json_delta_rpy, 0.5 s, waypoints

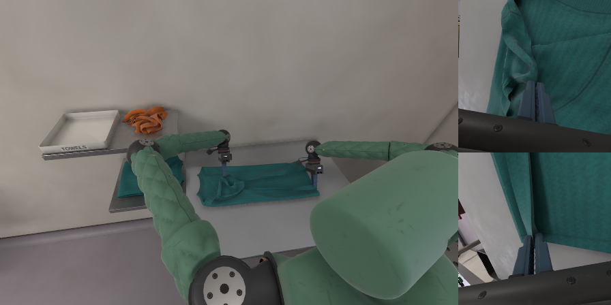R 673 -322 36, -59 0 -80, 80 3 -59, 4. L 772 177 70, -60 0 -80, 79 11 -60, 2. Base. Camera -29 252 966, 73 -9 -67, -11 -99 2

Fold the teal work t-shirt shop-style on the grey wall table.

{"right": {"position": {"x": 5.1, "y": -0.7, "z": -1.5}, "rotation": {"roll": 0.3, "pitch": 1.2, "yaw": 0.0}, "grip": 0.01}, "left": {"position": {"x": 24.4, "y": 0.2, "z": 0.4}, "rotation": {"roll": 0.8, "pitch": 0.7, "yaw": 1.0}, "grip": 0.01}}
